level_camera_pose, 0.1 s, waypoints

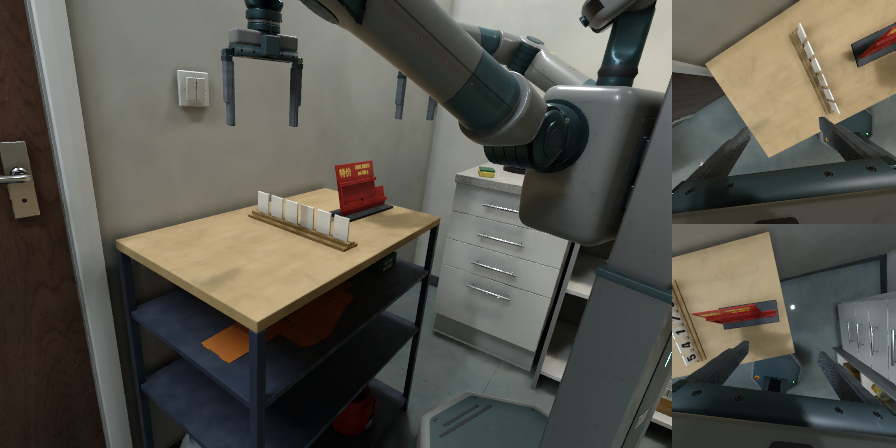R 260 51 1247, 0 100 0, 85 0 53, 128. L -149 64 809, 0 100 0, 85 0 53, 128. Base. Camera 369, 2 33 94, 100 -7 0
R565513562500600500585500553128 L463516452500600500585500553128 B500500500

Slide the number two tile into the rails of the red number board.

hold
